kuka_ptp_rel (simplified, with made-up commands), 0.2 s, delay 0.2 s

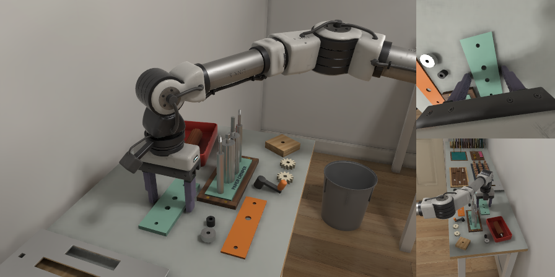R joints 5 98 -98 69 -79 86 -36, 791 310 15, -1 0 -100, 99 16 -1, 69. Torso joints 533. Base. Camera 449 726 451, 46 -74 -49, -86 -51 -2

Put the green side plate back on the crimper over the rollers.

PTP_REL {A1 0.01, A2 0.13, A3 -0.18, A4 0.38, A5 -0.32, A6 -0.19, A7 0.36}
GRIP(28.8)
